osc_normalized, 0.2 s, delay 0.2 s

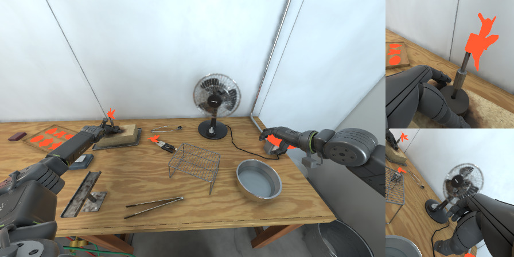R 522 -180 1021, 26 22 -94, 72 60 35, 46, tips 13 10 105, 18 68 105, 3 69 105, -11 69 102, -23 71 92. L 630 629 865, 71 -21 -67, -28 -96 0, 78, tips 13 6 105, 20 -85 106, 6 -84 105, -9 -34 55, -18 -33 50. Base. Head 13 39. Camera 137 20 1372, 76 17 -63, 22 -98 0

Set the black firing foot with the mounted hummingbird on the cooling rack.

[0.000, 0.000, 0.000, 0.000, 0.000, 0.000, -0.15, 0.000, 0.000, 0.000, 0.000, 0.000, 0.000, 0.000, 0.000, 0.000, 0.000, 0.000, 0.000, 0.000, 0.000, 0.000, 0.000, 0.000, 0.000, 0.000, 0.000, 0.000, -0.61, 0.001, -0.013, -0.005, -0.001, 0.018, -0.005, 0.000, 0.023, 0.000, 0.000, 0.000, 0.000, 0.000, 0.000, 0.000, 0.000, 0.000, 0.000, 0.000, 0.000]
